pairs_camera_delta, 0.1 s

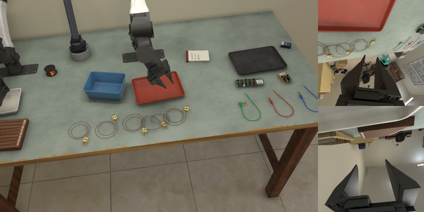R -636 -6 1097, 17 87 -46, 98 -12 14, 75. L 36 -84 1110, 53 77 37, 85 -50 -18, 30. Camera 1692, -5 -66 -75

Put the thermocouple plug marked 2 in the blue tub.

L: position x=-13 y=+38 z=-10 rotation rx=-7.3 ry=-9.4 rz=-2.4
